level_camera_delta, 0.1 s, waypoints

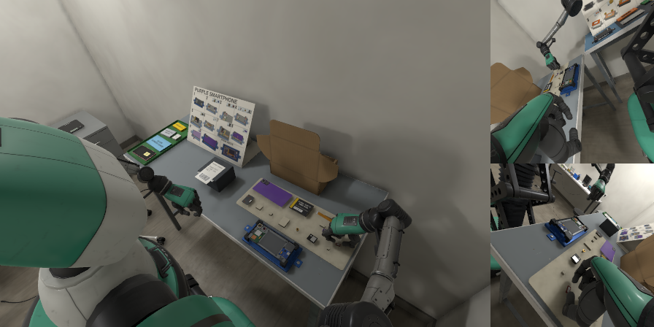R 204 747 382, -3 100 0, -91 -3 41, 9, tips 17 30 107, 18 64 108, 7 43 74, -9 40 65, -21 39 59. L -289 688 496, 13 99 -4, -95 13 27, 8, tips 17 -31 106, 18 -63 107, 6 -44 74, -10 -40 66, -21 -39 60. Base. Camera 760, -9 67 73, 99 14 0

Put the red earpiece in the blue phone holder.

R500501501500500500500t500501500i500500500m500500500r500500499l500500500 L500500500501500500499t500500501i500500500m500500500r500500500l501500500 B500500500
